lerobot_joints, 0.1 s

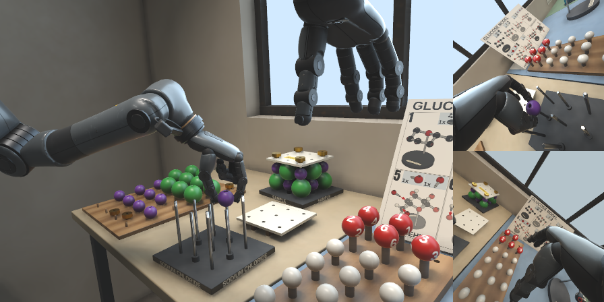R joints -5 135 -15 134 65 -21 72, 502 -340 292, 0 0 -100, 100 0 0, 96, tips 17 -13 122, 29 106 123, 6 107 125, -18 107 121. L joints 24 12 -48 101 10 -73 27, 527 -64 112, 0 0 -100, -85 52 0, 13, tips 17 -26 123, 25 -67 125, 6 -45 63, -14 -43 57. Torso joints 735. Base. Camera 174 -570 329, 57 80 -20, 80 -59 -8
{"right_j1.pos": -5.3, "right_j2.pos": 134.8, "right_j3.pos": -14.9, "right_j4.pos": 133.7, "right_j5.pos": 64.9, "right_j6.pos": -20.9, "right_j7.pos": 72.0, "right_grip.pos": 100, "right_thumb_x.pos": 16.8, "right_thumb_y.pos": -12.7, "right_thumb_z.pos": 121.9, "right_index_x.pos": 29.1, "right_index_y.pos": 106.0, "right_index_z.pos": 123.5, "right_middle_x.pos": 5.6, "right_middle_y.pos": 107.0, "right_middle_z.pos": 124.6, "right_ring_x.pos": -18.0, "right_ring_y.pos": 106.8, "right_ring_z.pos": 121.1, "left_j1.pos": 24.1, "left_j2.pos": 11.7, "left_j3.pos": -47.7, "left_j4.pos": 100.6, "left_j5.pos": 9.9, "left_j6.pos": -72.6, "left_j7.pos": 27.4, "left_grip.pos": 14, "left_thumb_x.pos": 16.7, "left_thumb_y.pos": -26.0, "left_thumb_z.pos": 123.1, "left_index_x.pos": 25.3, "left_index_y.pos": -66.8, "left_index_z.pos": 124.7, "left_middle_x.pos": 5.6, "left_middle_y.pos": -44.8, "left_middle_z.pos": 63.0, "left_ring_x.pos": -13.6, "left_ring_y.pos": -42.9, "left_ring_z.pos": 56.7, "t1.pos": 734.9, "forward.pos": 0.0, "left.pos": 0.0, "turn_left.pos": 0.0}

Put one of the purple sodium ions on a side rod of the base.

{"right_j1.pos": -5.3, "right_j2.pos": 134.8, "right_j3.pos": -14.9, "right_j4.pos": 133.7, "right_j5.pos": 64.9, "right_j6.pos": -20.9, "right_j7.pos": 71.9, "right_grip.pos": 100, "right_thumb_x.pos": 16.8, "right_thumb_y.pos": -12.7, "right_thumb_z.pos": 121.9, "right_index_x.pos": 29.1, "right_index_y.pos": 105.9, "right_index_z.pos": 123.5, "right_middle_x.pos": 5.6, "right_middle_y.pos": 107.0, "right_middle_z.pos": 124.6, "right_ring_x.pos": -18.0, "right_ring_y.pos": 106.8, "right_ring_z.pos": 121.1, "left_j1.pos": 22.8, "left_j2.pos": 11.6, "left_j3.pos": -48.7, "left_j4.pos": 97.4, "left_j5.pos": 8.8, "left_j6.pos": -68.5, "left_j7.pos": 27.5, "left_grip.pos": 0, "left_thumb_x.pos": 19.5, "left_thumb_y.pos": -38.9, "left_thumb_z.pos": 120.1, "left_index_x.pos": 24.3, "left_index_y.pos": -52.8, "left_index_z.pos": 120.7, "left_middle_x.pos": 5.6, "left_middle_y.pos": -44.8, "left_middle_z.pos": 62.9, "left_ring_x.pos": -13.4, "left_ring_y.pos": -42.5, "left_ring_z.pos": 56.7, "t1.pos": 734.8, "forward.pos": 0.0, "left.pos": 0.0, "turn_left.pos": 0.0}
